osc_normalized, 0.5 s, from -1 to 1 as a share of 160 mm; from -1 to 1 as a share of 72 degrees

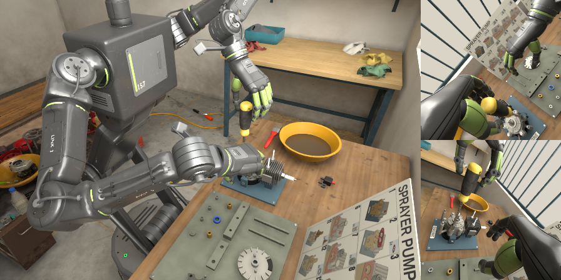R 477 -140 1013, -3 33 -95, 49 83 27, 46, tips 15 16 124, 23 77 125, 6 77 125, -10 40 66, -21 39 59. L 425 -2 1101, -1 1 -100, -94 33 1, 46, tips 15 -16 124, 21 -78 125, 4 -78 125, -12 -77 122, -28 -80 109. Base. Camera 651 -596 1476, -40 70 -60, 87 48 -2

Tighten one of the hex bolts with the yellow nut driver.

[0.000, -0.005, -0.001, 0.000, 0.000, 0.000, 0.05, 0.000, 0.000, 0.000, 0.000, 0.000, 0.000, 0.000, 0.000, 0.000, 0.000, 0.000, 0.000, 0.000, 0.000, 0.000, 0.012, 0.004, 0.006, 0.007, -0.006, 0.783, 0.04, 0.000, 0.000, 0.000, 0.000, 0.000, 0.000, 0.000, 0.000, 0.000, 0.000, 0.000, 0.000, 0.000, 0.000, 0.000, 0.000, 0.000, 0.000]
